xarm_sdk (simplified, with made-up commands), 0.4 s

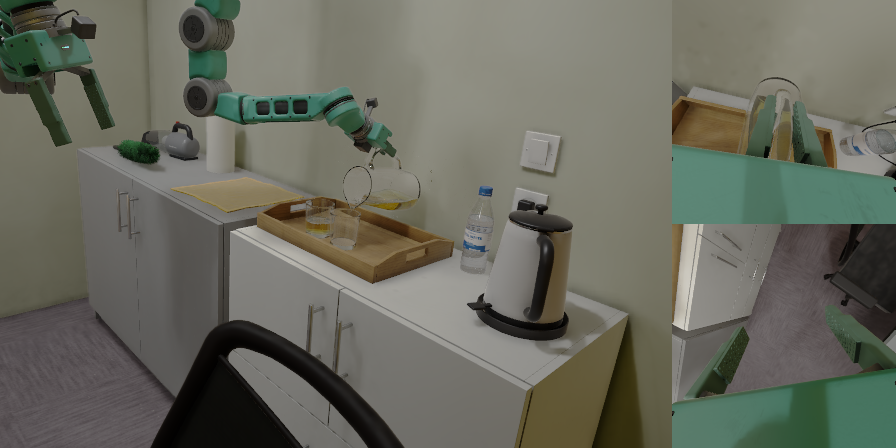R 543 -25 359, 6 33 -94, 92 -39 -8, 104. L 89 646 245, -42 75 -52, 87 49 0, 21. Base. Camera 1405 133 499, -91 26 -31, 25 97 7
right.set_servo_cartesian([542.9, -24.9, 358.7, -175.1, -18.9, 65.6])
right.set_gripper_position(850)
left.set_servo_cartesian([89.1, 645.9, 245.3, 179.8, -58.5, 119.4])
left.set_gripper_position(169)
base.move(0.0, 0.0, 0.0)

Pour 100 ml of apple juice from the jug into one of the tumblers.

right.set_servo_cartesian([542.9, -24.2, 358.8, -175.1, -19.0, 65.5])
left.set_servo_cartesian([90.6, 643.5, 251.2, 180.0, -60.4, 119.1])
left.set_gripper_position(1)
base.move(0.0, 0.1, 0.0)
